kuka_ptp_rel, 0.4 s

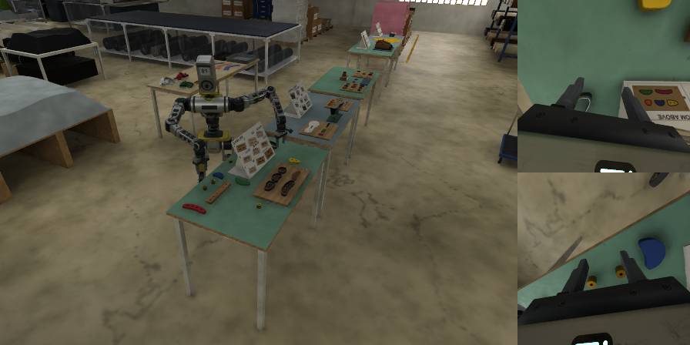R joints 83 9 -98 61 -91 78 9, 529 -35 84, 0 0 -100, -70 71 0, 58. L joints 70 126 -103 112 -90 59 32, 130 559 84, 0 0 -100, 73 -68 0, 69. Torso joints 486. Base. Camera 2452 289 1313, -84 3 -54, 3 100 1

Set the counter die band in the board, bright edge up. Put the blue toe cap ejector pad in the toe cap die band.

R: PTP_REL {A1 -0.05, A2 0.00, A3 0.01, A4 -0.15, A5 0.03, A6 -0.02, A7 -0.15}
L: PTP_REL {A1 -0.03, A2 -0.03, A3 0.08, A4 0.09, A5 -0.07, A6 0.07, A7 0.16}
SET_base({forward -41.0, left -3.9, turn_left 10.73})
